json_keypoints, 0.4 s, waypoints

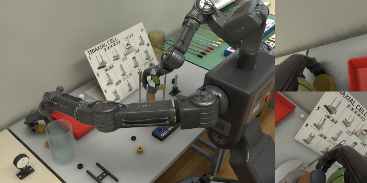R 378 79 153, 0 0 -100, 100 -5 0, 32, tips 15 23 124, 24 69 125, 6 70 125, -10 43 56, -22 42 51. L 662 496 16, -1 -1 -100, -86 -50 1, 55, tips 15 -11 124, 24 -82 125, 6 -82 125, -10 -40 66, -21 -39 60. Base. Camera -288 909 965, 53 -59 -62, -74 -67 1
{"right": {"points": [378.7, 78.7, 272.7, 352.4, 79.9, 152.7, 404.3, 77.1, 152.6], "thumb": [15.4, 22.8, 124.1], "index": [24.0, 69.4, 125.2], "middle": [6.3, 70.1, 125.0], "ring": [-10.4, 43.2, 55.6], "little": [-22.2, 41.7, 50.6]}, "left": {"points": [662.7, 497.3, 136.0, 629.4, 477.3, 16.3, 694.5, 515.4, 15.6], "thumb": [14.9, -11.4, 124.4], "index": [23.9, -81.5, 125.4], "middle": [6.2, -82.1, 125.4], "ring": [-10.3, -40.2, 66.0], "little": [-21.2, -39.4, 59.8]}, "base": [0.0, 0.0, 0.000]}

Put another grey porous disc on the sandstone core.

{"right": {"points": [378.1, 78.3, 278.3, 345.6, 79.7, 158.4, 409.9, 76.3, 158.2], "thumb": [15.4, 15.2, 124.3], "index": [24.2, 77.5, 125.1], "middle": [6.3, 78.3, 125.0], "ring": [-10.5, 42.3, 57.6], "little": [-21.5, 41.1, 52.6]}, "left": {"points": [662.7, 497.1, 136.1, 635.4, 480.6, 16.4, 688.6, 511.7, 15.8], "thumb": [15.0, -18.2, 124.4], "index": [23.9, -73.6, 125.4], "middle": [6.2, -74.1, 125.4], "ring": [-10.4, -40.2, 65.9], "little": [-21.6, -39.4, 59.2]}}
